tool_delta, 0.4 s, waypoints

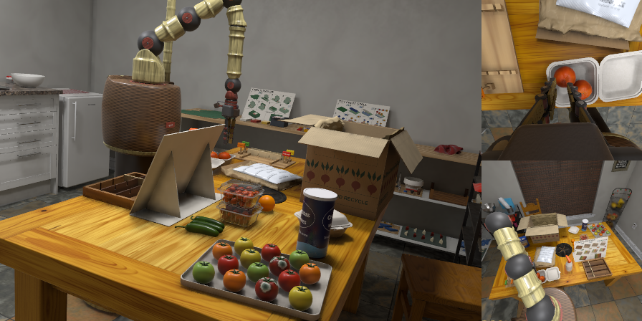R -27 395 2185, 0 100 1, -42 0 -91, 24. Base. Camera 1302, 2 22 97, 99 -11 0

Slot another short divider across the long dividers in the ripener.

R555353498498500500500 B500500500
